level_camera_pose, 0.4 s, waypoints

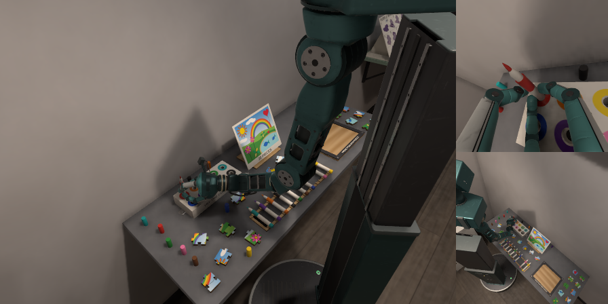R -219 798 738, -86 47 21, 51 77 37, 14, tips 0 -14 151, 17 10 153, -10 6 151. Base. Camera 873, -4 64 77, 100 7 0
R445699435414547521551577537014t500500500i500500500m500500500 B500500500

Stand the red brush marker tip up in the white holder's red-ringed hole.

R445701435414547521552577537000t501504499i486495494m505500498
